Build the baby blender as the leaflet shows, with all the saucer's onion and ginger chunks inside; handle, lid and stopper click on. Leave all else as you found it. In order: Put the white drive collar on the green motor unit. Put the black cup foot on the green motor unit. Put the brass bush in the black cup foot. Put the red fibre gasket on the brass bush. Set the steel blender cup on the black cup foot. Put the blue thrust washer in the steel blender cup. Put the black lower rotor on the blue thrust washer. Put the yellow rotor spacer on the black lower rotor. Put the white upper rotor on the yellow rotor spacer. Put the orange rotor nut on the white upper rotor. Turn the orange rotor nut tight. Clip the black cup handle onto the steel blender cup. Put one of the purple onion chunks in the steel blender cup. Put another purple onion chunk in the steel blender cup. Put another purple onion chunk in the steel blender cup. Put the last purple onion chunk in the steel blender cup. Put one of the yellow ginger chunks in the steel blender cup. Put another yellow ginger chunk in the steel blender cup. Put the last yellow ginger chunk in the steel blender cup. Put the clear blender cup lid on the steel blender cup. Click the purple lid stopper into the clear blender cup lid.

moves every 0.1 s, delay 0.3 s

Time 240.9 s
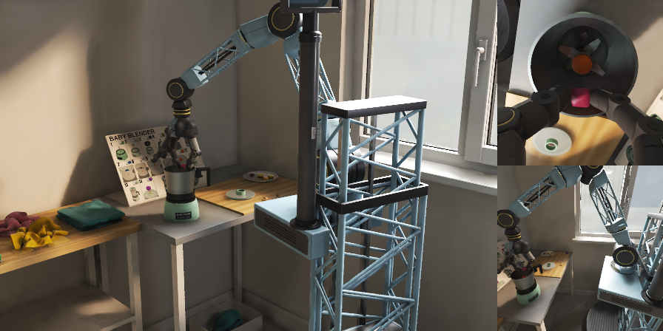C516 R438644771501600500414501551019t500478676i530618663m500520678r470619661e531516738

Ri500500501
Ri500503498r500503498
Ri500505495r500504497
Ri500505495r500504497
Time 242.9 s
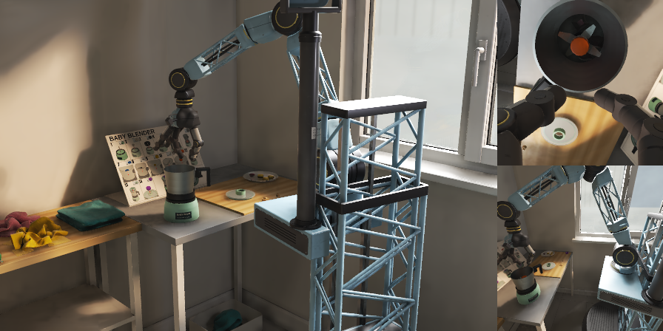C516 R442635778500600500419500559030t500472676i530625657m500526678r470624657e536514736

R531520554500529500500
R530519554501526500500
R530519554501524500500
R530520553501522500500
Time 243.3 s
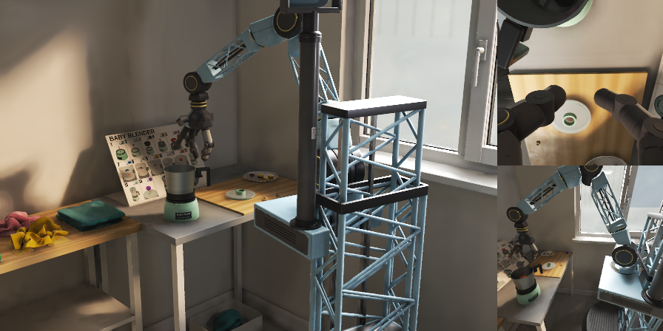C516 R454642801500600499444501583030t500472676i530625657m500526678r470624657e538518745

R530521553501521500500
R530521554501520500500
R530521554501520500500
R530521553501522500500e503521529
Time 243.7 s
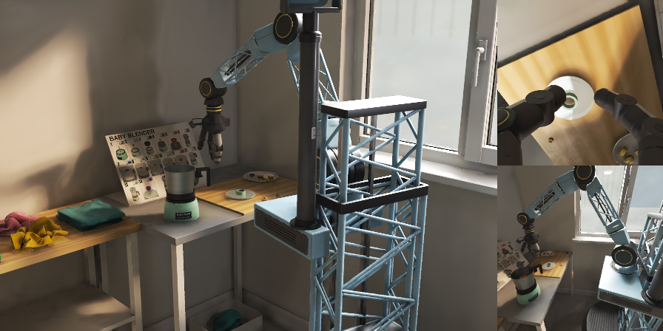C516 R468652826500600499479501598030t500472676i530625657m500526678r470624657e538524755

R530521553501524500500
R530521554501528500500
R529521553501532500500
R529521553501530500500
